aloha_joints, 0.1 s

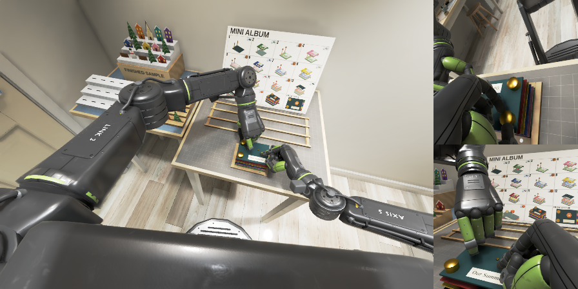R joints 28 70 -78 136 -39 -43 138, 378 -134 63, 38 65 -66, 91 -17 37, 0, tips 21 44 80, 17 50 125, 6 44 74, -10 40 66, -22 39 60. L joints 80 -1 -91 54 118 -90 -103, 431 -67 57, 0 0 -100, 91 40 0, 6, tips 18 -33 106, 17 -66 109, 7 -44 65, -10 -41 58, -22 -41 53. Torso joints 392. Base. Head 5 57. Camera 92 3 548, 55 5 -83, 9 -100 0
[1.388, -0.021, -1.596, 0.940, 2.068, -1.577, -1.795, 0.07, 0.018, -0.033, 0.106, 0.017, -0.066, 0.109, 0.007, -0.044, 0.065, -0.010, -0.041, 0.058, -0.022, -0.041, 0.053, 0.492, 1.217, -1.354, 2.369, -0.687, -0.746, 2.411, 0.00, 0.021, 0.044, 0.080, 0.017, 0.050, 0.125, 0.006, 0.044, 0.074, -0.010, 0.040, 0.066, -0.022, 0.039, 0.060, 0.392, 0.000, 0.000, 0.000, 0.086, 0.987]

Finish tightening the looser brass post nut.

[1.387, -0.022, -1.598, 0.937, 2.066, -1.576, -1.797, 0.14, 0.019, -0.028, 0.107, 0.016, -0.070, 0.109, 0.007, -0.044, 0.065, -0.010, -0.041, 0.058, -0.021, -0.041, 0.053, 0.493, 1.216, -1.355, 2.362, -0.683, -0.744, 2.411, 0.00, 0.021, 0.044, 0.080, 0.015, 0.055, 0.126, 0.006, 0.044, 0.074, -0.010, 0.040, 0.066, -0.022, 0.039, 0.060, 0.392, 0.000, 0.000, 0.000, 0.086, 0.987]
